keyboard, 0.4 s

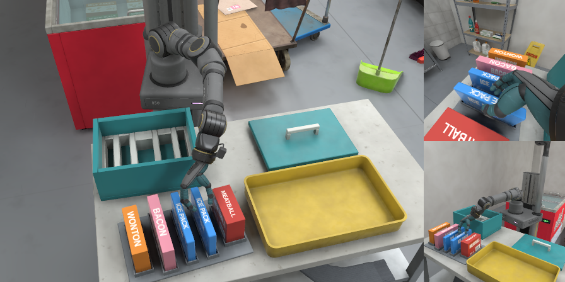R -30 951 717, 36 78 -51, -92 23 -30, 33, tips 13 17 104, 18 62 105, 4 62 105. Base. Camera 1072, 0 71 71, 100 0 0

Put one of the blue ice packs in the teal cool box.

> d1 f14 s5 x8 thumb 0 4 0 index 0 -4 0 middle 0 -4 0
